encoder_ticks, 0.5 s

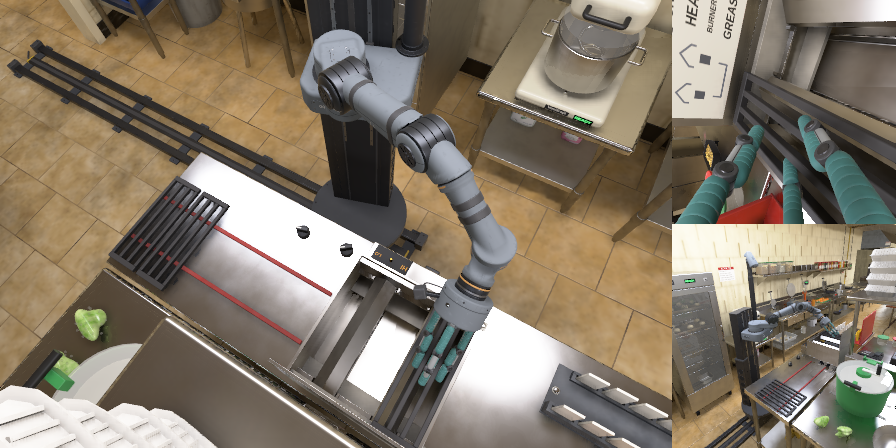R joints -21 -27 67 56 -80 62 -62, 754 360 1076, 74 -23 -63, -55 -73 -39, 47. Torso joints 898. Base. Camera 918 289 2072, -41 -18 -89, -26 96 -8
1806,1737,2807,2681,1139,2749,1345,47,898,0,0,2048

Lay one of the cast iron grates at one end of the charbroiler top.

1802,1741,2811,2676,1140,2749,1342,62,898,0,0,2048
